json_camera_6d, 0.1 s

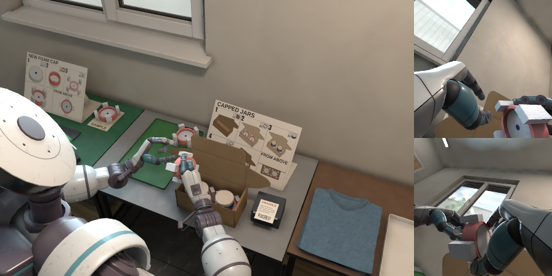R -78 118 1526, -17 -42 89, -21 -87 -45, 53, tips 21 8 153, 21 108 155, 8 54 85. L -138 54 1583, 100 7 1, -7 100 -3, 15, tips 22 -33 153, 23 -83 155, 9 -54 93. Base. Camera 1376, -2 -73 -68
{"right": {"position": [-0.078, 0.118, 1.526], "rotation": [-0.962, 0.264, -0.065, -0.209, -0.870, -0.446], "gripper": 0.053, "thumb": [0.021, 0.008, 0.153], "index": [0.021, 0.108, 0.155], "middle": [0.008, 0.054, 0.085]}, "left": {"position": [-0.138, 0.054, 1.583], "rotation": [0.008, -0.032, -0.999, -0.073, 0.997, -0.032], "gripper": 0.015, "thumb": [0.022, -0.033, 0.153], "index": [0.023, -0.083, 0.155], "middle": [0.009, -0.054, 0.093]}, "base": [0.000, 0.000, 0.000]}

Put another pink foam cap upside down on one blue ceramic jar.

{"right": {"position": [-0.075, 0.118, 1.526], "rotation": [-0.960, 0.276, -0.055, -0.225, -0.871, -0.436], "gripper": 0.038, "thumb": [0.021, 0.012, 0.153], "index": [0.021, 0.105, 0.155], "middle": [0.008, 0.054, 0.086]}, "left": {"position": [-0.141, 0.025, 1.606], "rotation": [0.124, 0.015, -0.992, -0.142, 0.990, -0.002], "gripper": 0.015, "thumb": [0.022, -0.033, 0.153], "index": [0.023, -0.083, 0.155], "middle": [0.009, -0.054, 0.093]}, "base": [0.000, 0.000, 0.000]}
